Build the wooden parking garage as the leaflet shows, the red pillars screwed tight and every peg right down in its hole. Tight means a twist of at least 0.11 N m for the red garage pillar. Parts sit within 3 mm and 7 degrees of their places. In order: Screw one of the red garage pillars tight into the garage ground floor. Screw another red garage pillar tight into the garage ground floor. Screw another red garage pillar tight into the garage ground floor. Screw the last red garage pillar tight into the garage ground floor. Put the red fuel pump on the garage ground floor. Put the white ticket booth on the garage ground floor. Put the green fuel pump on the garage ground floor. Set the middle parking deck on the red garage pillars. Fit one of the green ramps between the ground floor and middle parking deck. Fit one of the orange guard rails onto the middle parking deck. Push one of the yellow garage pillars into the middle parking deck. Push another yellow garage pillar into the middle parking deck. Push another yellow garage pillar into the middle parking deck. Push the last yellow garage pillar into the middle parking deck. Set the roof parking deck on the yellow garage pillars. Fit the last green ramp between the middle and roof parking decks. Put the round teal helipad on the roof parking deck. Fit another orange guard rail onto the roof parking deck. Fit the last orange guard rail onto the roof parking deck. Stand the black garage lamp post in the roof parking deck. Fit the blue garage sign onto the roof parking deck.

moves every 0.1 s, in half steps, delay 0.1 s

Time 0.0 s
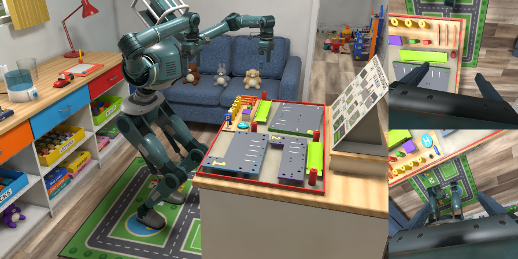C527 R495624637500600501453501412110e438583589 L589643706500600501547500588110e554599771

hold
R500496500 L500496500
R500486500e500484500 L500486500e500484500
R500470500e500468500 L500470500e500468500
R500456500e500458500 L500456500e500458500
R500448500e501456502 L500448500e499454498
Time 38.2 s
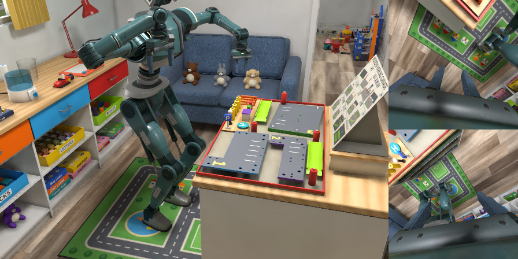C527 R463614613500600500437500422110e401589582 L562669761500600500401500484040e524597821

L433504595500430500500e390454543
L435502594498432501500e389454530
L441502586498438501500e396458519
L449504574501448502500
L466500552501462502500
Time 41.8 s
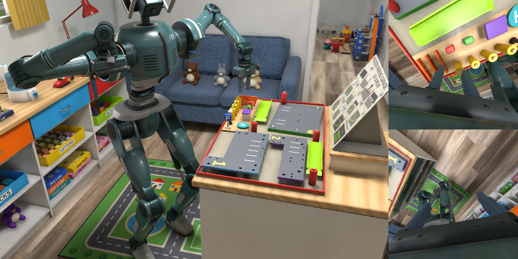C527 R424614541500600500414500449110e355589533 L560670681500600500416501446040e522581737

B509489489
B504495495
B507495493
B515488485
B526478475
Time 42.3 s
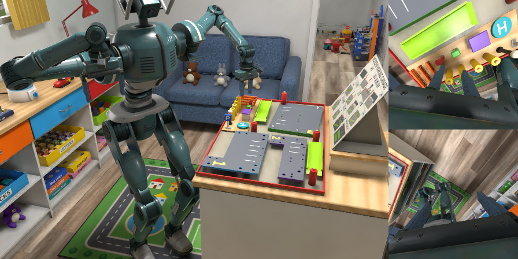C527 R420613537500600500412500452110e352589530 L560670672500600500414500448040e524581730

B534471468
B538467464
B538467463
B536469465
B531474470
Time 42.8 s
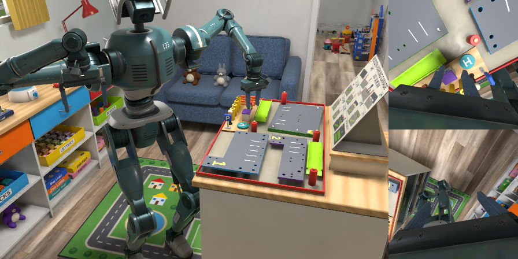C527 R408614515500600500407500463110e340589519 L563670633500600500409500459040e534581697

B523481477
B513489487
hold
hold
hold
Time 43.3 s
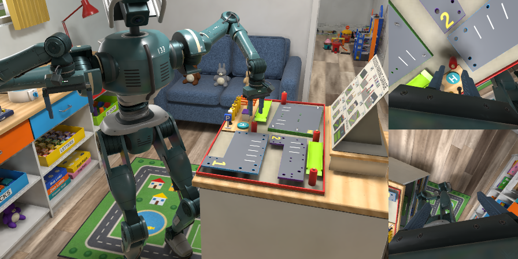C527 R401614506500600500405500468110e332589512 L563670614500600500407501464040e538581677

hold
hold
hold
hold
L497510503
L495520504500498500500
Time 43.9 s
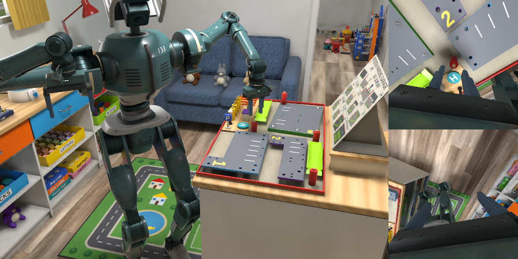C527 R401614506500600500405500468110e332589513 L563670615500600500407500464040e538581677

L497516503
L498506501
hold
hold
L500516497
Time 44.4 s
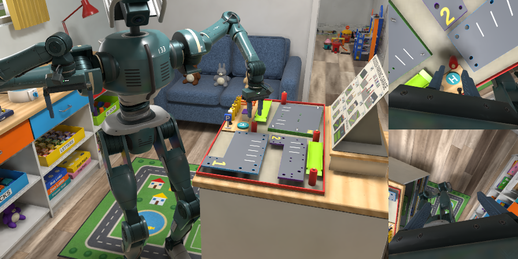C527 R401614506500600500405500468110e332589513 L562673616500600500407500464040e538581677

L502534496498498501500
L502550496
L500554497
L500550500
L500538500
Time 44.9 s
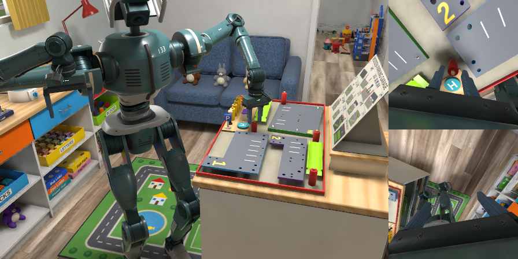C527 R401614506500600500405500468110e332589513 L562682615500600500407499463040e544583673

L500522500
hold
hold
L500498500500500500492
hold
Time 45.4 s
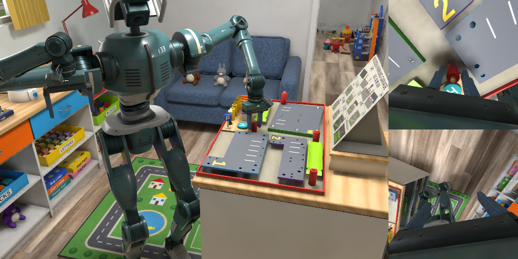C527 R401614506500600500405500468110e332589513 L563687615500600500407500463040e547585671

L500500500500500500492
L500500500500500500492
L500500500500500500492
hold
hold
L500500500500500500492
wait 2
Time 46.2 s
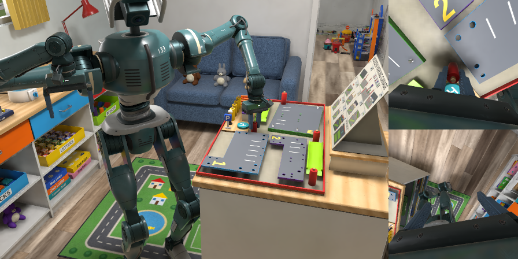C527 R401614506500600500405500468110e332589513 L563687615500600500407500463025e546585671

hold
hold
L498502501
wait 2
L501488502500498500500
L503474503500492500500e482498515
L512474505500474500500
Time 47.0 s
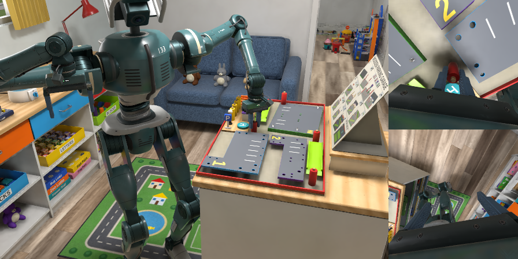C527 R401614506500600500405500468110e332589513 L563685615500600499408500462025e546584672

L521482509500456500500
L530488511501442502500
L534486513500434500500
L533486514500430500500
L533486514500428500500e492506506
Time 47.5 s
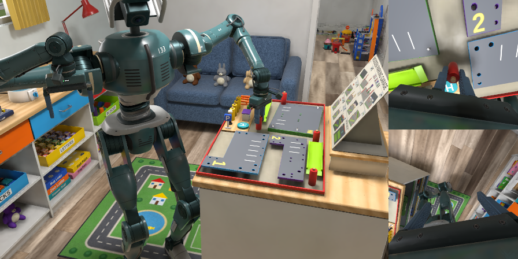C527 R401614506500600500405500468110e332589513 L569681618500600500435500424025e543584674

L534486513500430500500e492508509
L534486516500430500500e495506504
L534486516500430500500e497502503
L534486516500428500500e497504503
L534486513500428500500e500502500
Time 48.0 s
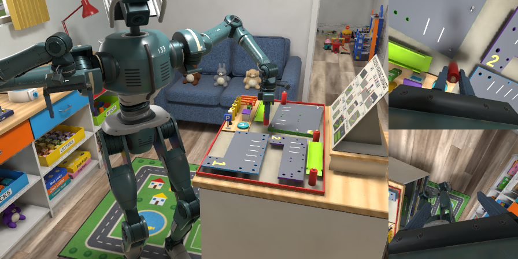C527 R401614506500600500405500468110e332589513 L579677622501600500502500400025e541585676

L533488514500432500500e502502499
L530490514500438500500e503502497
L525494511498448501500e503502497
L515508506500468500500e506508498
L507520502500486500500e507508496
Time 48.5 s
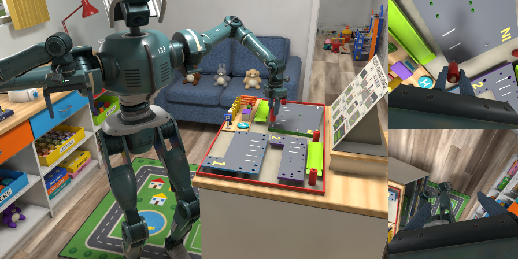C527 R401614506500600500405500468110e332589513 L586675625500600500549500413025e541586676

L503518500500494500500e509500492
Le503500497
hold
hold
L500502500
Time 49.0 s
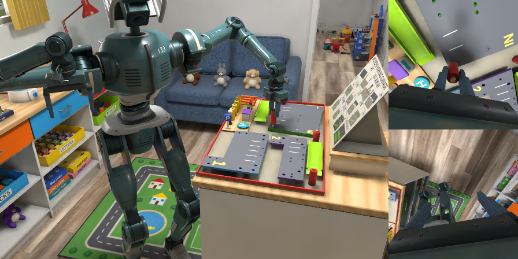C527 R401614506500600500405500468110e332589513 L586677625500600500552500415025e543587675

L500506500
L500510500
L500514500
L502516499
L500516500
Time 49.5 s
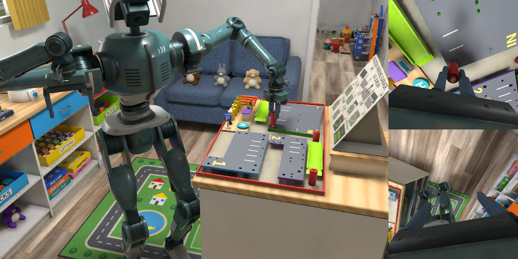C527 R401614506500600500405500468110e332589513 L586680625500600500552500415025e543587674

L500516500
L500512500
hold
hold
L500506500
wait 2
L501502502499544498500
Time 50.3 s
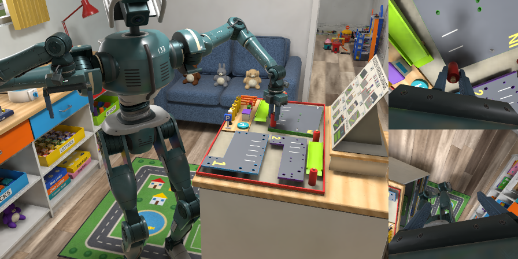C527 R401614506500600500405500468110e332589513 L586682625500600500552500415025e545587673

L501504502500586497500
L500504503500604497500e498500501
L500504503500606497500
L500504503499604498500
L500504503500606500500e500502500
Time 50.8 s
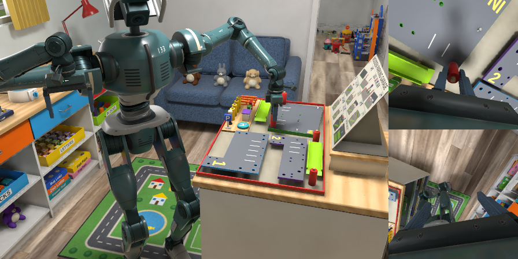C527 R401614506500600500405500468110e332589513 L586682625501600500487500401025e544587673

L500504503500606500500
L500504503500606500500
L499504506500606500500e498500501
L499504506500606497500
L499504506500606497500
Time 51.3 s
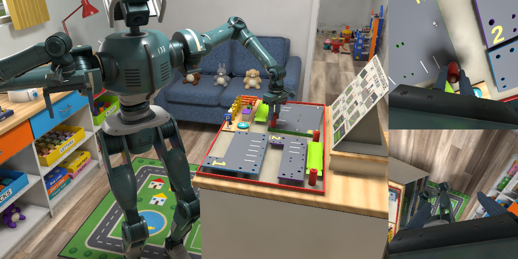C527 R401614506500600500405500468110e332589513 L586682625500600499408499462025e545587673

L501504504502606499500e502502499
L502504506502604499500
L502504506502606499500
L502504506502606499500e503500497
L502504506502606499500
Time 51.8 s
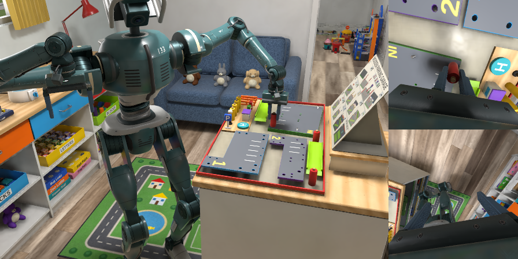C527 R401614506500600500405500468110e332589513 L586682625499600499411500545025e545587673

L502504506500606497500e500502500
L504504505500606497500
L504504505500606497500
L504504505500604497500e500502500
L504504505500606497500
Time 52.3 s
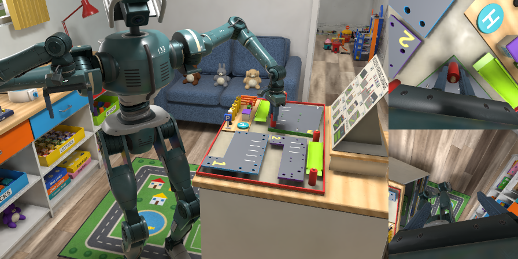C527 R401614506500600500405500468110e332589513 L586682625499600500486500599025e545586673

L504504505500598497500
L503504503502564499500
hold
hold
hold
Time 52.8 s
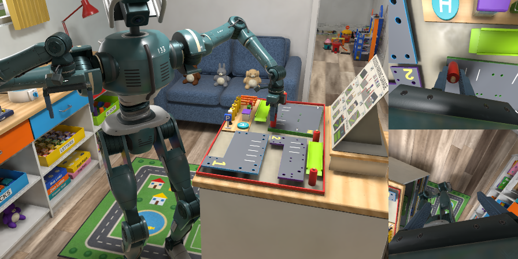C527 R401614506500600500405500468110e332589513 L586682625499600501549500587025e545586672

L500500500500500500500
hold
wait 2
L500500500500500500510
hold
hold
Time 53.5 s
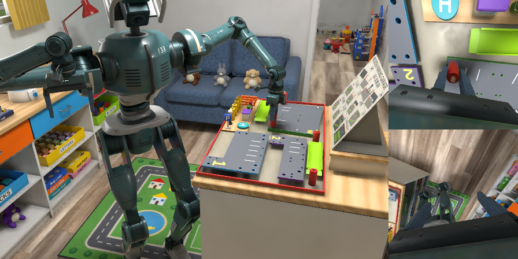C527 R401614506500600500405500468110e332589513 L586682625499600501549500587031e545586673

hold
L501502502500484500500
L501502502500444500500
L501504502500408500500
L503502500500394500500e502502499
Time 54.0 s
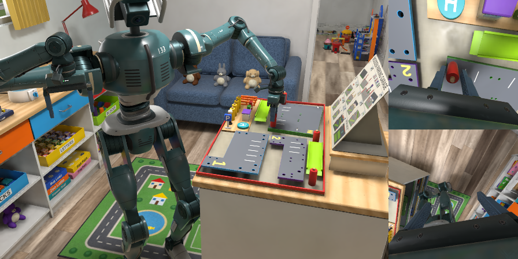C527 R401614506500600500405500468110e332589513 L586682625499600501533499594035e545586672

L500500500498390501500
L500500500498390501500e498502501
L500500500500390500500
L500500500501392502500e500504500
L500500500498392501500
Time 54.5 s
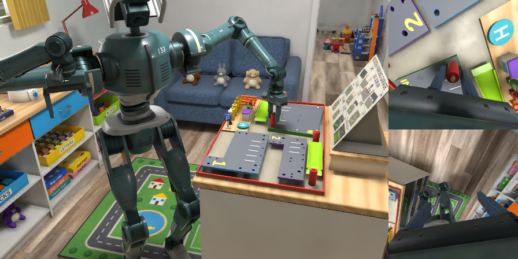C527 R401614506500600500405500468110e332589513 L586682625499600500440500580035e545586672

L500500500498390501500
L500500500500390500500e500498500
L500500500500392500500
L500500500498392501500e498502501
L500500500500390503500
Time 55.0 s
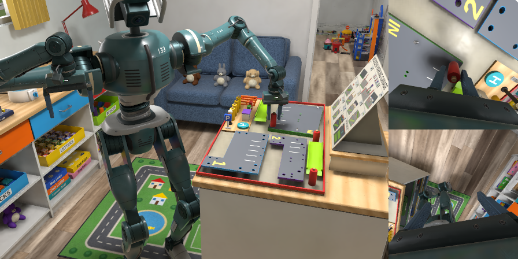C527 R401614506500600500405500468110e332589513 L586682625500600499400500493035e545586672

L500500500501390502500e500502500
L500500500500390500500
L500500500500392500500
L500500500498392501500e500502500
L502500499498390501500
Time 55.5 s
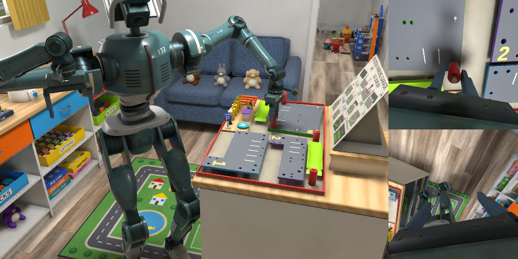C527 R401614506500600500405500468110e332589513 L586682626500600499452500412035e545585672

L501500502500390500500e498506504
L500500500501392502500
L500500500500392500500
L500502500498390501500
L500500500498390501500e498504501
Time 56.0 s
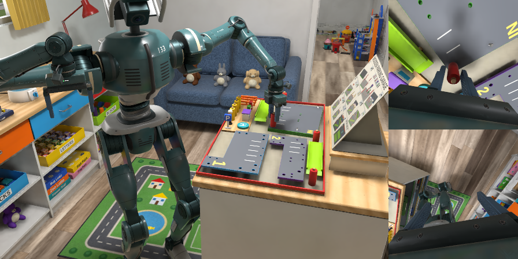C527 R401614506500600500405500468110e332589513 L586682625501600500547499412035e545586673

L500500500500392503500
L498500501501392502500
L500500500500408500492
L500500500500448500500
L500500500
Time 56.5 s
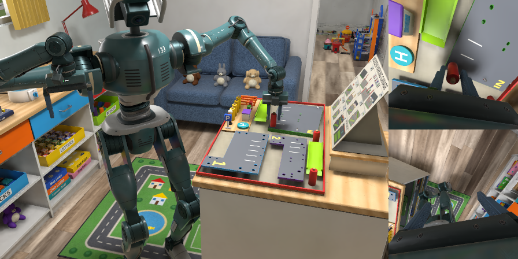C527 R401614506500600500405500468110e332589513 L586682625501600501599499487034e545586672

L500500500500498500492
hold
hold
L502500499500516500500e497506505
L502500499500558500492
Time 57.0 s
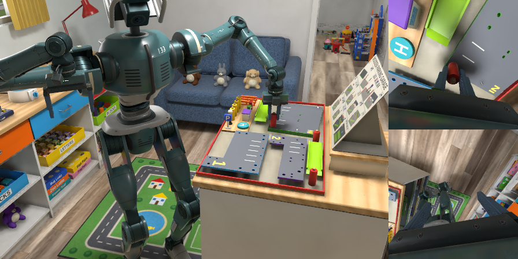C527 R401614506500600500405500468110e332589513 L586682626500600501600500495026e545585672

L502500499499594498500
L502500499499606498500
L500500500500608497500e495502504
L500500500500610497500
L500500500499610498500
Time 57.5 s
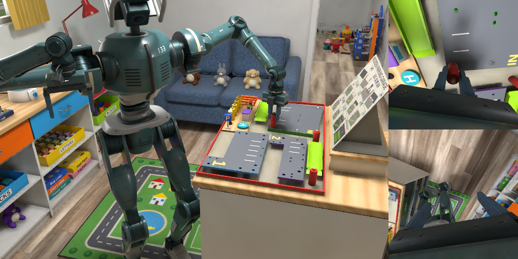C527 R401614506500600500405500468110e332589513 L586682625500600500569500428026e545586672

L498500501499610498500
L498500501499608498500e497500503
L498500501499608498500
L497500503499610498500
L498498504499610498500e495500504
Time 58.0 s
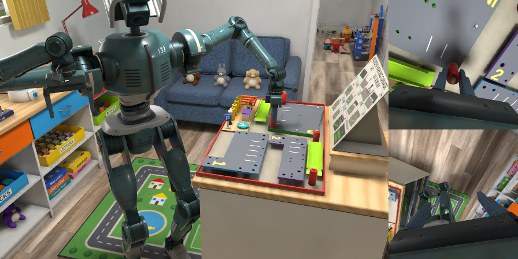C527 R401614506500600500405500468110e332589513 L587682625500600500476500403026e545586672

L498498504499608498500
L500498503499608498500
L501498504500608500500e500502500
L501498504502610499500
L501498504500610497500
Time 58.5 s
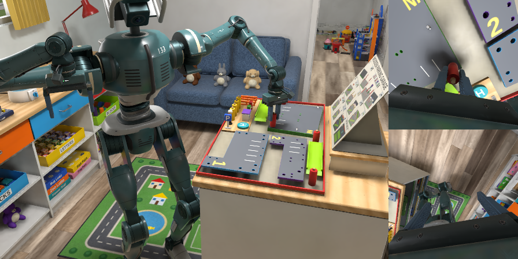C527 R401614506500600500405500468110e332589513 L586683625499600499406499467026e545586672

L504498505502608499500e500500500
L504498505502608499500
L504498505500610497500e498504501
L504498505500610497500
L505498503500608497500
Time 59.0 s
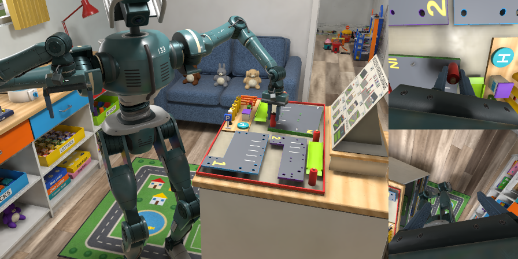C527 R401614506500600500405500468110e332589513 L586683625499600500428499569026e545586672

L505498503500608497500e500502500
L507498502500608497500
L507498502500610497500
L506498501500610497500e500498500
L504498502499592498500
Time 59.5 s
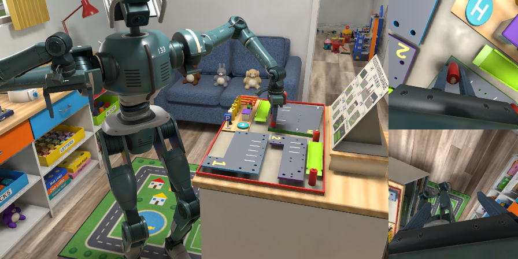C527 R401614506500600500405500468110e332589513 L586683625499600501509499600026e546586672

L504498502499552498500
hold
hold
L504498499499500498510
hold
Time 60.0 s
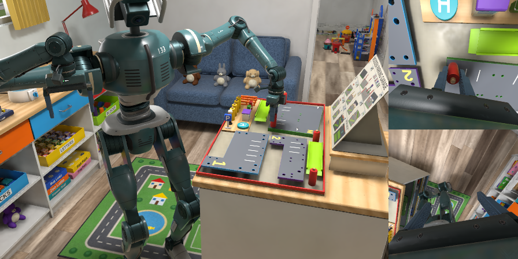C527 R401614506500600500405500468110e332589513 L586683626499600501550500587026e546586672

hold
hold
L498500501500496500500
L498500501500462500500e498502501
L500500500500422500500
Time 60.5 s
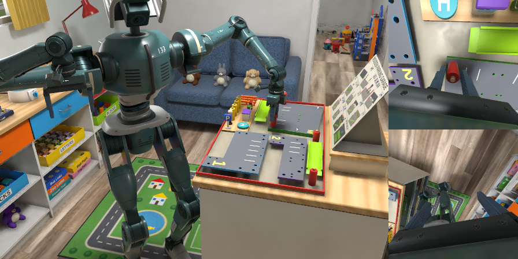C527 R401614506500600500405500468110e332589513 L586682625499600501549500587036e546586672

L500500500500398500500e500502500
L500500500500392503500
L500500500498390501500e500502500
L500500500500390500500
L500500500500390500500e498502501
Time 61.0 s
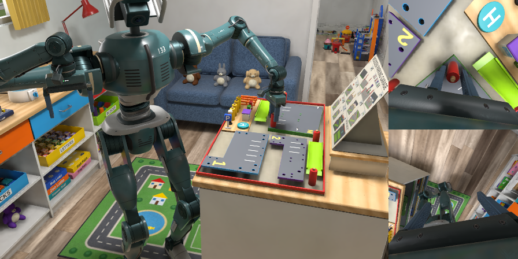C527 R401614506500600500405500468110e332589513 L586682625499600500466500594036e545586672

L500500500500392503500
L500500500498392501500e498502501
L500500500500392500500
L500500500500390500500e498500501
L500500500501390502500
